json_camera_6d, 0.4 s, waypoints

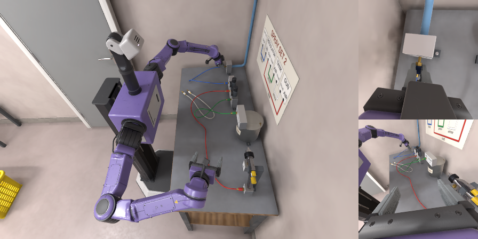R 125 166 816, 35 -43 83, 94 14 -32, 94. L 370 -455 1624, 53 35 77, -4 92 -39, 14. Base. Camera 1080, -12 -62 -77
{"right": {"position": [0.125, 0.166, 0.816], "rotation": [-0.023, -0.893, -0.449, 0.938, 0.136, -0.319], "gripper": 0.094}, "left": {"position": [0.370, -0.455, 1.624], "rotation": [0.847, -0.180, -0.499, -0.035, 0.919, -0.392], "gripper": 0.014}, "base": [0.000, 0.000, 0.000]}

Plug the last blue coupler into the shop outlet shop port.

{"right": {"position": [0.125, 0.166, 0.816], "rotation": [-0.022, -0.893, -0.450, 0.938, 0.137, -0.318], "gripper": 0.094}, "left": {"position": [0.381, -0.456, 1.622], "rotation": [0.847, -0.179, -0.501, -0.037, 0.919, -0.392], "gripper": 0.000}, "base": [0.000, 0.000, 0.000]}
